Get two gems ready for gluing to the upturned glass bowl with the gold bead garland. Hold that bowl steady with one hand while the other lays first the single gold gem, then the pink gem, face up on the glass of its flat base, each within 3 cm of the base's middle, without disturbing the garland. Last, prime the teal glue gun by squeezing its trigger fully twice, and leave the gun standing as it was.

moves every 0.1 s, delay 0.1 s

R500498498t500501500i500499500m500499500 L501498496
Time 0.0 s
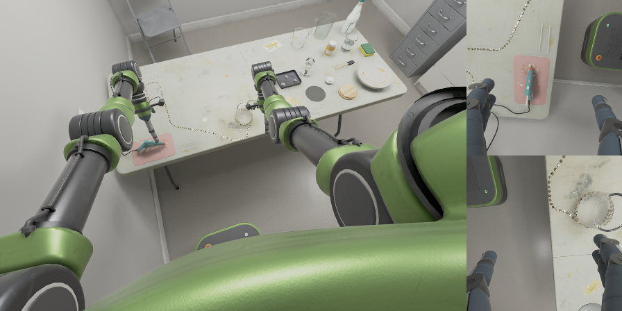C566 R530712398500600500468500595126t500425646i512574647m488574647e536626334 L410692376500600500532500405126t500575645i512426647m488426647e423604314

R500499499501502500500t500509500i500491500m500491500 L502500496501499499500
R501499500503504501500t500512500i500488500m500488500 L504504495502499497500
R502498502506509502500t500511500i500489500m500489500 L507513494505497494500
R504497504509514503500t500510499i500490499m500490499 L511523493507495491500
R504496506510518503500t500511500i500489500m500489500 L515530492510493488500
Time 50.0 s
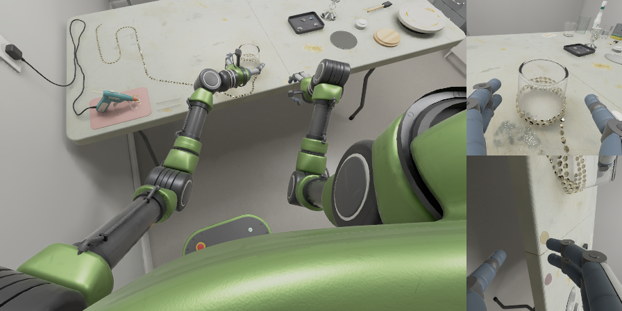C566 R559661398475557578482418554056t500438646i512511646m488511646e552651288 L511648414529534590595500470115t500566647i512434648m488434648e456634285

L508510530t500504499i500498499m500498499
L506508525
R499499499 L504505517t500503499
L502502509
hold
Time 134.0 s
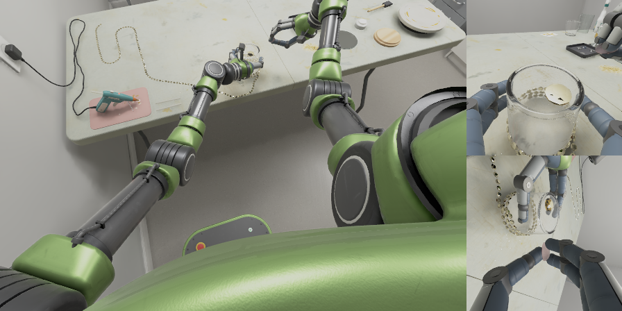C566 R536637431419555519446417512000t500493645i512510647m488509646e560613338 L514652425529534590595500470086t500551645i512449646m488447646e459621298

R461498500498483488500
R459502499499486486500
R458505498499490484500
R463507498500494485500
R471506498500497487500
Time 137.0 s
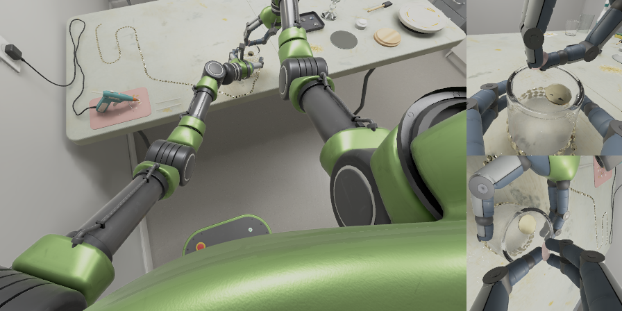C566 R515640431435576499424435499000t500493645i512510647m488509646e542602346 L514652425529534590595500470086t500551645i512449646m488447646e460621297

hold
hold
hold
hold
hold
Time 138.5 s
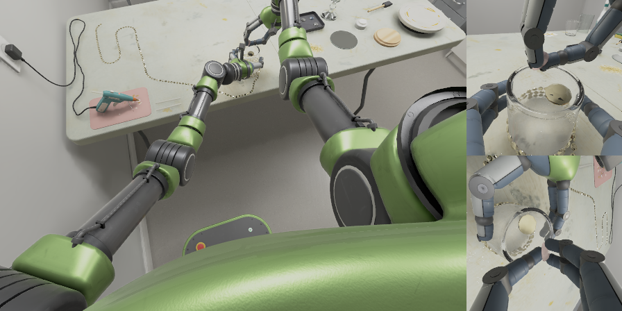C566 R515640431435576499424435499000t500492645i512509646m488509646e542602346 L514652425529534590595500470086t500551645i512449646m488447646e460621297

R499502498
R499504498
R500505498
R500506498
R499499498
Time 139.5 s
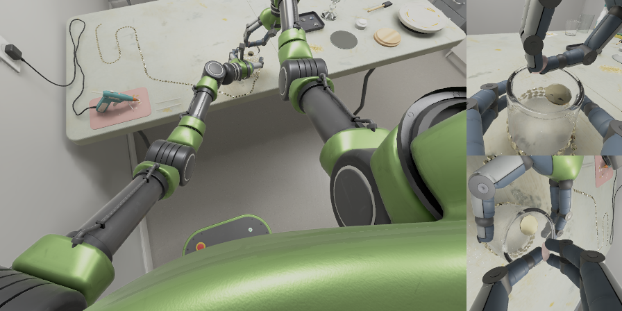C566 R515641431435576499424435499000t500493644i512509646m488509646e542602346 L514652425529534590595500470086t500551645i512449646m488447646e460621298

hold
hold
hold
hold
R500499499t500499500i500505499m500505499
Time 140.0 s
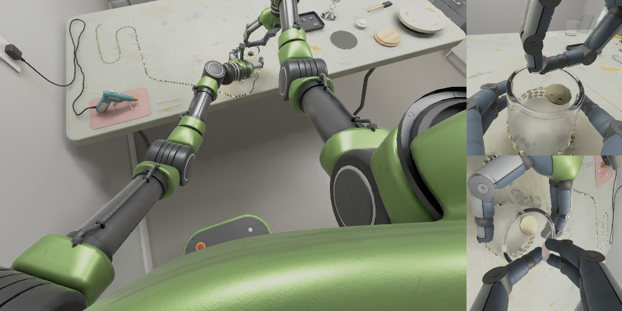C566 R515641431435576499424435499000t500493644i512509646m488509646e542602346 L514652425529534590595500470086t500551645i512449646m488447646e460621297

Rt500499500
Rt500501500i500505499
Ri500505499m500505499
Rt500500501i500504500m500504500
Rt500499500i500502501m500502501
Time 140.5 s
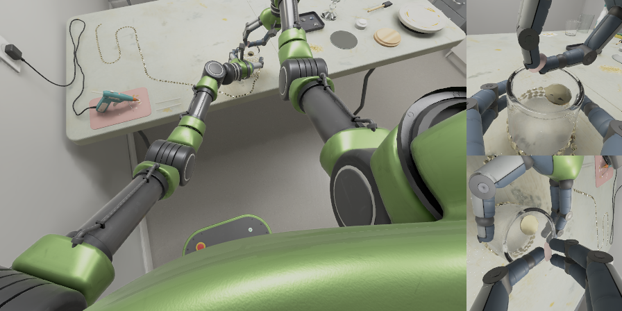C566 R515641431435576499424435499006t500493644i512517645m488516644e542602346 L514652425529534590595500470086t500551645i512449646m488447646e460621298

Rt500499500i500500501m500500501
Ri500499501
hold
hold
Ri500499500
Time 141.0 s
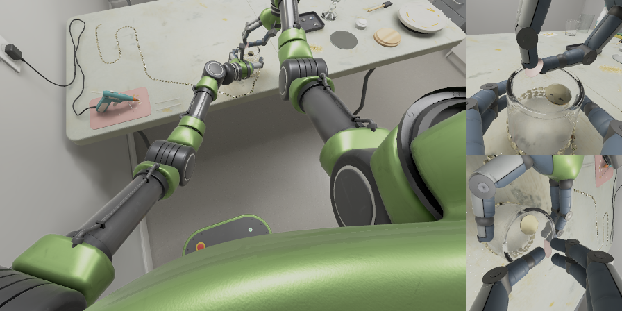C566 R515641431435576499424435499006t500493644i512517646m488516645e542602346 L514652425529534590595500470086t500551645i512449646m488447646e460621298

hold
hold
hold
hold
hold
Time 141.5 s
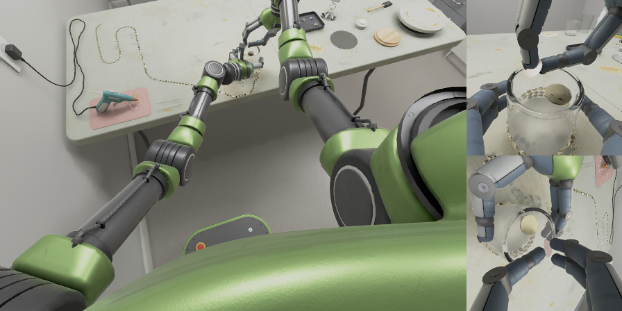C566 R515641431435576499424435499006t500493644i512516646m488516645e542602346 L514652425529534590595500470086t500551645i512449646m488447646e460621298

hold
hold
hold
hold
hold
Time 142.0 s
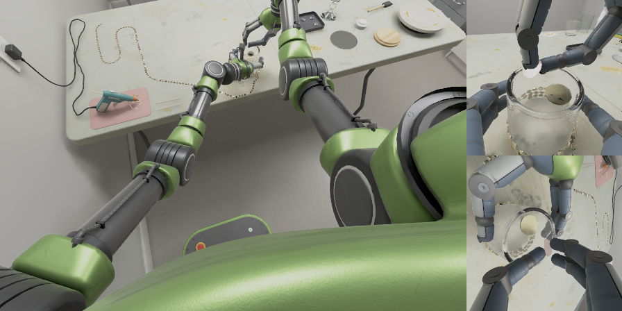C566 R515641431435576499424435499006t500493644i512516646m488516645e542602346 L514652425529534590595500470086t500551645i512449646m488447646e460621298

hold
hold
hold
hold
hold
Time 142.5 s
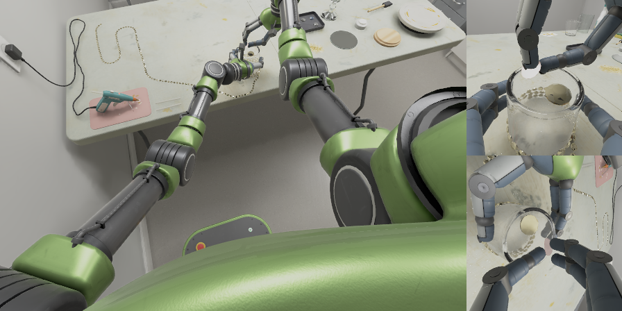C566 R515641431435576499424435499006t500493644i512516646m488516645e542602346 L514652425529534590595500470086t500551645i512449646m488447646e460621298

hold
hold
hold
hold
hold
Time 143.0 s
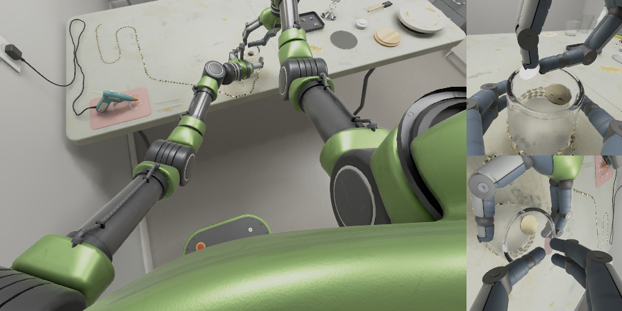C566 R515641431435576499424435499006t500493644i512516646m488516645e542602346 L514652425529534590595500470086t500551645i512449646m488447646e460621298

hold
hold
hold
hold
hold
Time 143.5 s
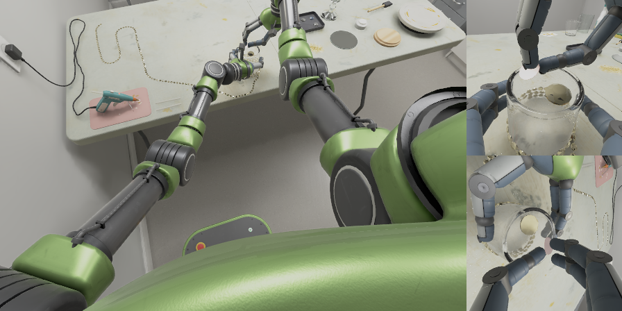C566 R515641431435576499424435499006t500493644i512516646m488516645e542602346 L514652425529534590595500470086t500551645i512449646m488447646e460621298

hold
hold
hold
hold
hold
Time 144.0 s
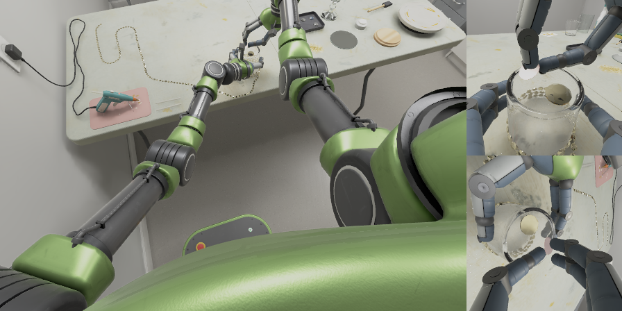C566 R515641431435576499424435499006t500493644i512516646m488516645e542602346 L514652425529534590595500470086t500551645i512449646m488447646e460621298

hold
R501498498500500499500
R504498498
R507498498
R510498499m500500501
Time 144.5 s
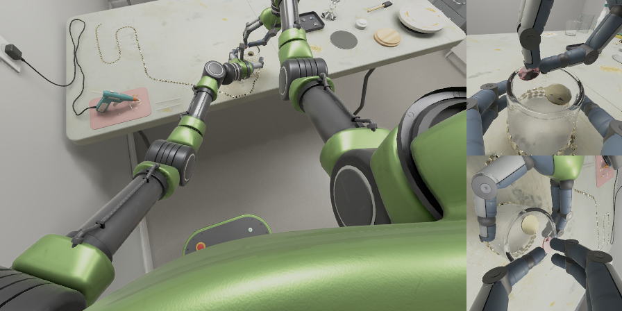C566 R515641431436577499423436499006t500493644i512516646m488516645e542602346 L514652425529534590595500470086t500551645i512449646m488447646e460621298

R512497499
R512497499
R511497499
R508498498
R505498498
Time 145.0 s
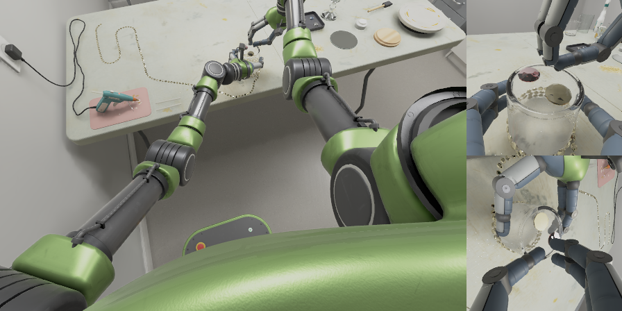C566 R521640431436577499423436499006t500493644i512516646m488516646e544602346 L514652425529534590595500470086t500551645i512449646m488447646e460621297

hold
hold
hold
hold
hold
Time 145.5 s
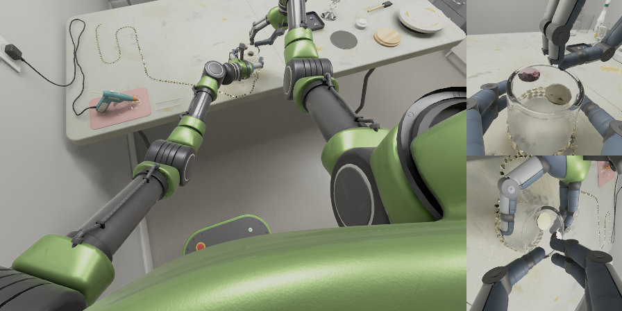C566 R521640431436577499423436499006t500493644i512516646m488516646e545602346 L514652425529534590595500470086t500551645i512449646m488447646e460621297

hold
hold
hold
hold
hold
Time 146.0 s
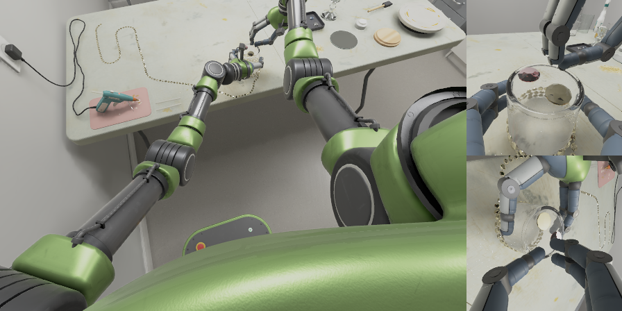C566 R521640431436577499423436499006t500493644i512516646m488516646e545602346 L514652425529534590595500470086t500551645i512449646m488447646e460621297

hold
hold
hold
hold
hold
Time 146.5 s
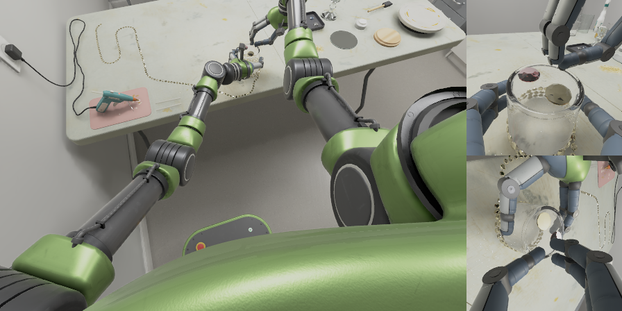C566 R521640431436577499423436499006t500493644i512516646m488516646e545602346 L514652425529534590595500470086t500551645i512449646m488447646e460621297

hold
hold
hold
hold
hold
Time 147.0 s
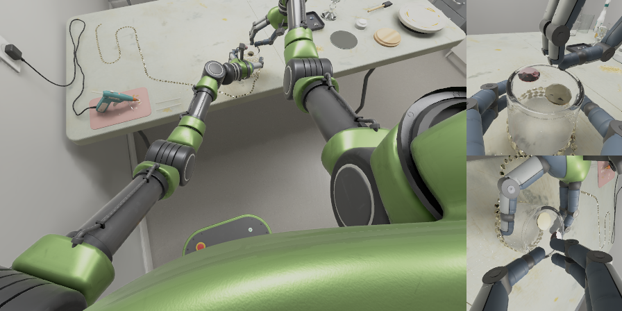C566 R521640431436577499423436499006t500493644i512516646m488516646e545602346 L514652425529534590595500470086t500551645i512449646m488447646e460621297

hold
hold
hold
hold
hold
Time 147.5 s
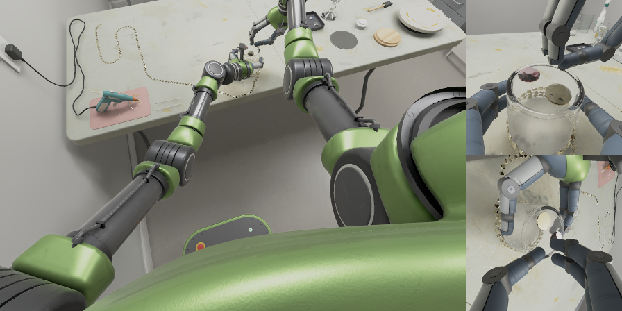C566 R521640431436577499423436499006t500493644i512516646m488516646e545602346 L514652425529534590595500470086t500551645i512449646m488447646e460621297

hold
hold
hold
hold
hold
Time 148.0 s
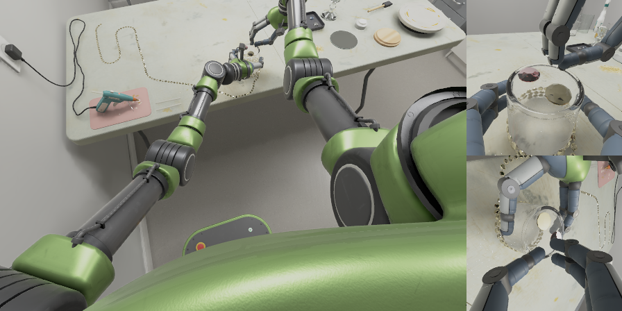C566 R521640431436577499423436499006t500493644i512516646m488516646e545602346 L514652425529534590595500470086t500551645i512449646m488447646e460621297

hold
hold
hold
hold
hold
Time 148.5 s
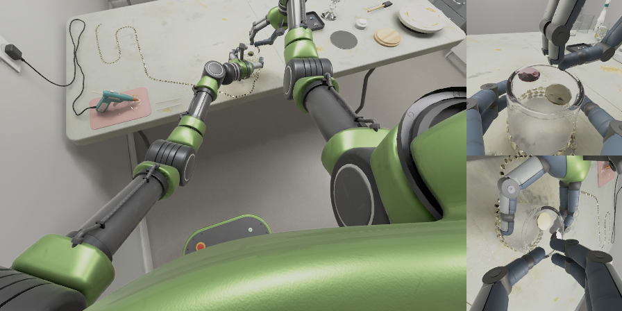C566 R521640431436577499423436499006t500493644i512516646m488516646e545602346 L514652425529534590595500470086t500551645i512449646m488447646e460621297

hold
hold
hold
hold
hold
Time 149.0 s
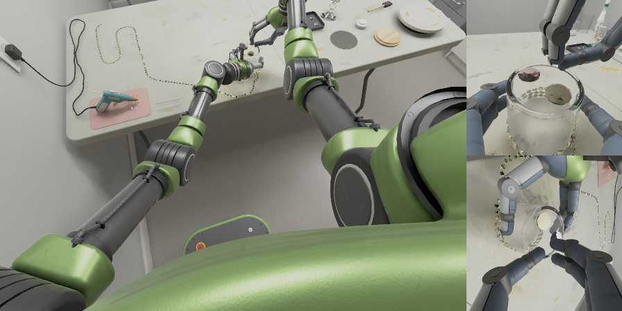C566 R521640431436577499423436499006t500493644i512516646m488516646e545602346 L514652425529534590595500470086t500551645i512449646m488447646e460621297

hold
hold
hold
hold
hold
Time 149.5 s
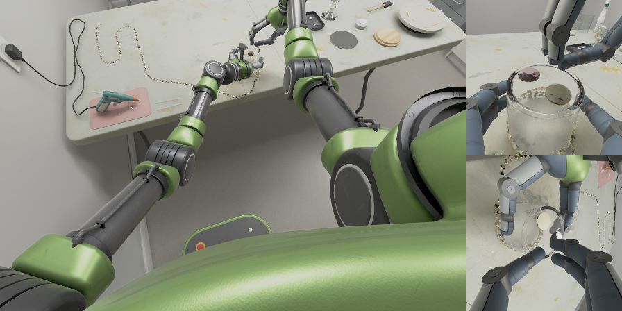C566 R521640431436577499423436499006t500493644i512516646m488516646e545602346 L514652425529534590595500470086t500551645i512449646m488447646e460621297

hold
hold
hold
hold
hold
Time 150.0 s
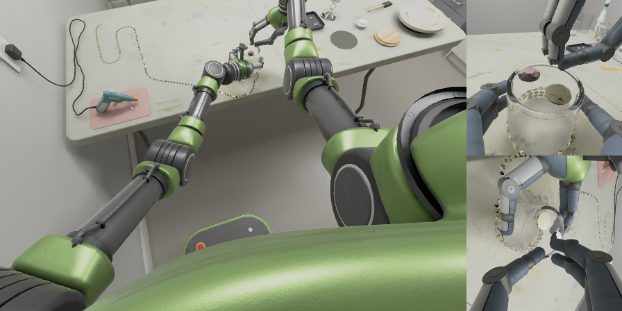C566 R521640431436577499423436499006t500493644i512516646m488516646e545602346 L514652425529534590595500470086t500551645i512449646m488447646e460621297

hold
hold
hold
hold
hold
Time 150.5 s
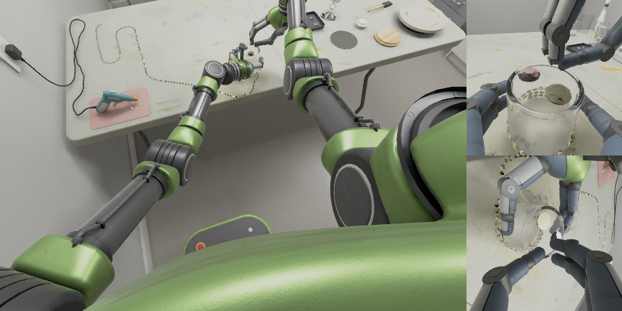C566 R521640431436577499423436499006t500493644i512516646m488516646e545602346 L514652425529534590595500470086t500551645i512449646m488447646e460621297

hold
hold
hold
hold
hold
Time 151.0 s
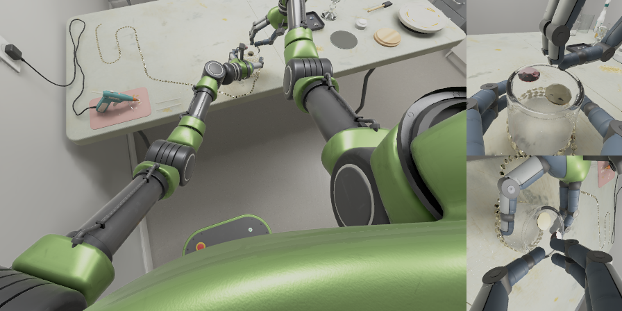C566 R521640431436577499423436499006t500493644i512516646m488516646e545602346 L514652425529534590595500470086t500551645i512449646m488447646e460621297

hold
hold
hold
hold
hold
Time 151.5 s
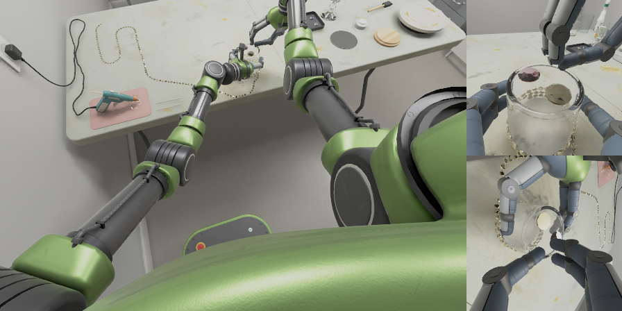C566 R521640431436577499423436499006t500493644i512516646m488516646e545602346 L514652425529534590595500470086t500551645i512449646m488447646e460621297

hold
hold
hold
hold
hold
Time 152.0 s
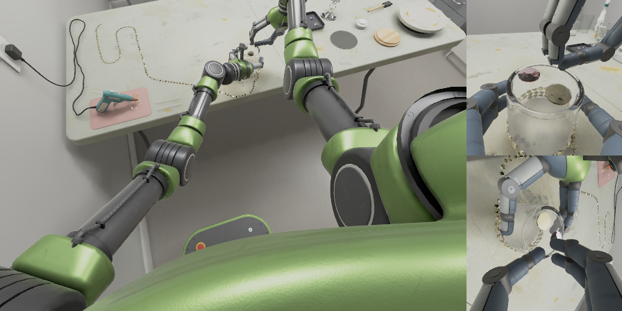C566 R521640431436577499423436499006t500493644i512516646m488516646e545602346 L514652425529534590595500470086t500551645i512449646m488447646e460621297

hold
hold
hold
hold
hold
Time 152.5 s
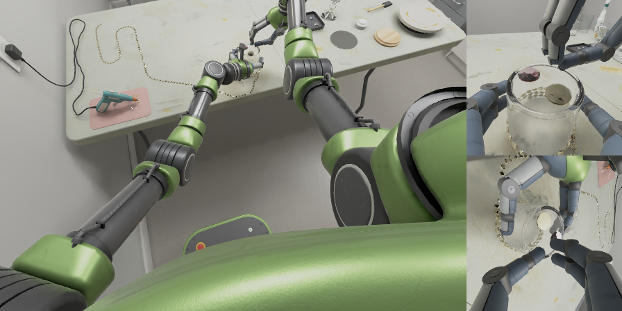C566 R521640431436577499423436499006t500493644i512516646m488516646e545602346 L514652425529534590595500470086t500551645i512449646m488447646e460621297

hold
hold
hold
hold
hold
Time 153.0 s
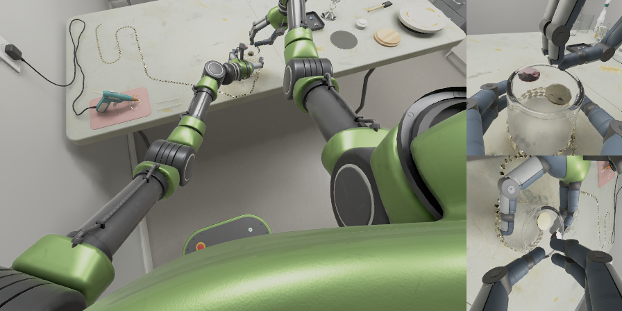C566 R521640431436577499423436499006t500493644i512516646m488516646e545602346 L514652425529534590595500470086t500551645i512449646m488447646e460621297

hold
hold
hold
hold
hold
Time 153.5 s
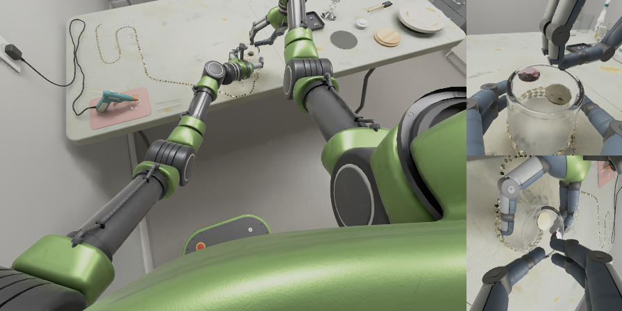C566 R521640431436577499423436499006t500493644i512516646m488516646e545602346 L514652425529534590595500470086t500551645i512449646m488447646e460621297

hold
hold
hold
hold
hold
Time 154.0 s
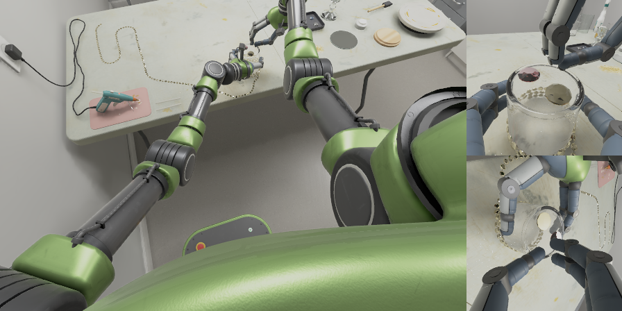C566 R521640431436577499423436499006t500493644i512516646m488516646e545602346 L514652425529534590595500470086t500551645i512449646m488447646e460621297

hold
hold
hold
hold
hold
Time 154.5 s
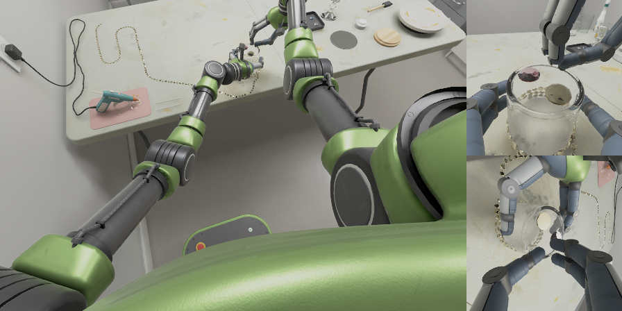C566 R521640431436577499423436499006t500493644i512516646m488516646e545602346 L514652425529534590595500470086t500551645i512449646m488447646e460621297

hold
hold
hold
hold
hold
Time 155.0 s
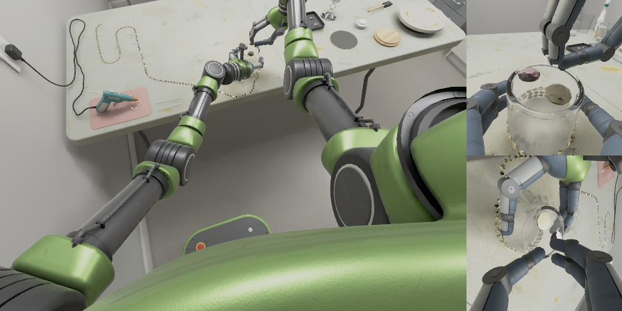C566 R521640431436577499423436499006t500493644i512516646m488516646e545602346 L514652425529534590595500470086t500551645i512449646m488447646e460621297

hold
hold
hold
hold
hold
